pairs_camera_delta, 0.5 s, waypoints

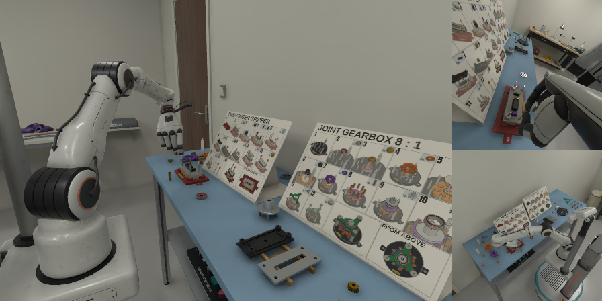R -197 18 1075, 18 95 25, 18 22 -96, 0, tips 25 51 154, 26 80 157, 9 64 89, -14 60 80, -31 59 73. Base. Camera 387, -1 -96 -26

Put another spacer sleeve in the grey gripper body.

position x=+0 y=+6 z=+3 rotation rx=-0.1 ry=-0.5 rz=-0.1 thumb thumb_x=+1 thumb_y=+6 thumb_z=-2 index index_x=+1 index_y=-6 index_z=-3 middle middle_x=+0 middle_y=+0 middle_z=+0 ring ring_x=+0 ring_y=+0 ring_z=+0 little little_x=+1 little_y=+0 little_z=+1 | base forward=+0 left=+0 turn_left=+0.0
